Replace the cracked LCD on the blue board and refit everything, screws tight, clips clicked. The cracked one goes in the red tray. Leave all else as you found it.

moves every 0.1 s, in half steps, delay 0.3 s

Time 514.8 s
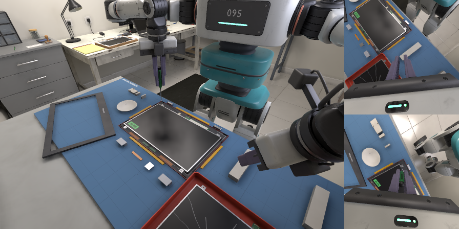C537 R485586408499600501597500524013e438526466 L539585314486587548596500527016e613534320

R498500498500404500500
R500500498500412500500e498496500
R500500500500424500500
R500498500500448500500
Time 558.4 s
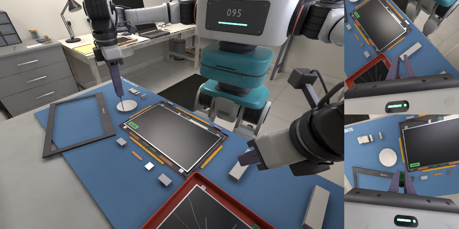C537 R450582382500600501552501414013e441532452 L539585314486587548596500527016e613534320

R500526498498436498500
R498510502498412500500
R498502502500398500500
R498500502500396500500
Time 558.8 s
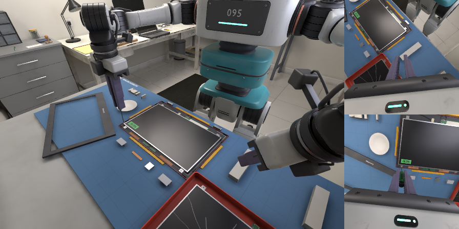C537 R452587373500600501577501437013e442534446 L539585315486587548596500527016e613534320

R498498500500398500500
R500498500500398500500
R500500500502406500500
R500500500502418500500
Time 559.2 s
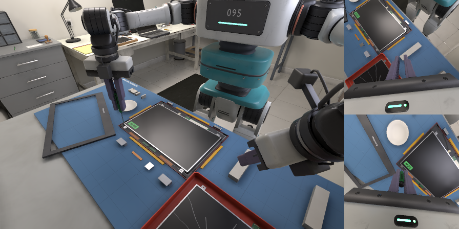C537 R451588373500600500600500506013e442533447 L539585315486587548596500527016e613534320

R500500500500444498500
R500500500500470498500
R500500500500486500500
hold
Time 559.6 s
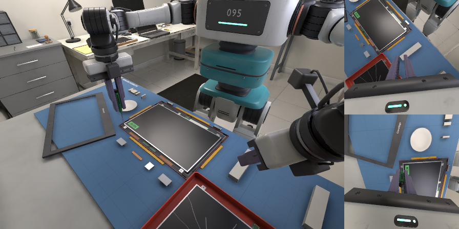C537 R451588373500600501575500566013e442533446 L539585315486587548596500527016e613534320

R500500498500498500500
R500500500500498500500
hold
hold
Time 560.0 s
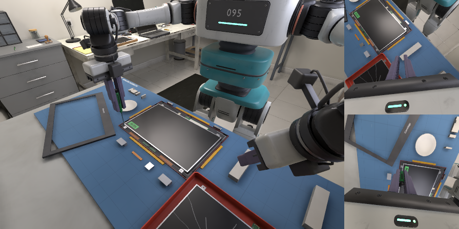C537 R451588373500600500568500573013e442532446 L539585315486587548596500527016e613534320

hold
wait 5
R500504500
R500508500
R500516500
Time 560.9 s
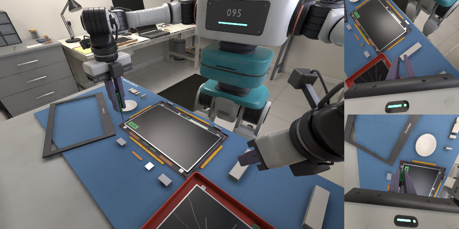C537 R451588373500600500568500574013e442532446 L539585315486587548596500527016e613534320

R500520500500508500500
R500516500500544500500
R500510500500582500500
R500510500500602500500
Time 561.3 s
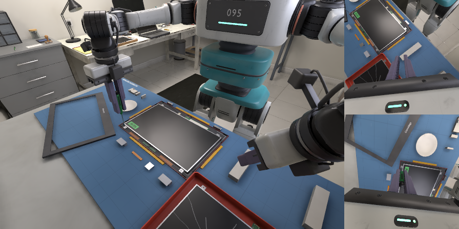C537 R451590373500600500569500572013e442534446 L539585315486587548596500527016e613534320

R500510500500606500500
R500510500500606500500
R500510500500606500500
R502510500500606502500e500502500
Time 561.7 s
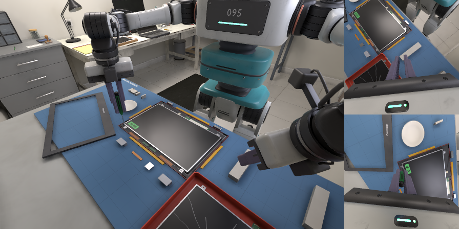C537 R452590373500600501599500511013e442535446 L539585315486587548596500527016e613534320

R502510500500606502500
R500510500500606500500
R500510498500606500500
R500510498500606500500
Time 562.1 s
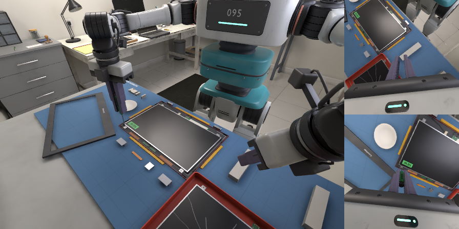C537 R452590373500600500578501437013e442535446 L540585315486587548596500527016e613534320

R500510500500606500500
R500510500500608500500
R500510498500608500500
R500510498500606500500
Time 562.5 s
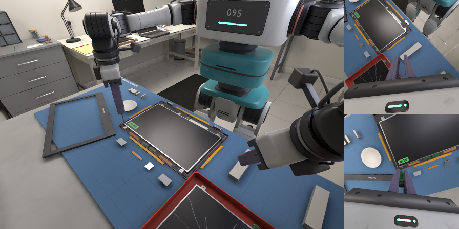C537 R452590373500600500510500401013e443536446 L539585315486587548596500527016e613534320

R498510498500606500500
R498510500500606500500
R498510500500598500500
R500510500500562500500
